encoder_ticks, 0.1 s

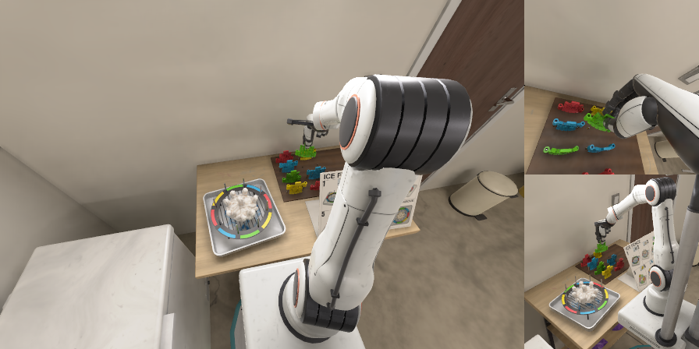R joints 20 13 115 -8 14 4, 648 -189 1030, 6 -1 -100, 93 -37 6, 2, tips 21 53 176, 34 76 178, 9 77 178, -14 60 80, -31 59 72. Torso joints 573. Base. Camera 17 142 1635, 62 -12 -77, -18 -98 0
2270,2192,3353,1953,2206,2089,2,21,53,176,34,76,178,9,77,178,-14,60,80,-31,59,72,573,0,0,2048

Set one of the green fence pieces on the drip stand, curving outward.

2239,2177,3362,1725,2232,2361,0,23,67,172,32,68,175,9,71,175,-15,62,79,-30,59,72,573,0,0,2048
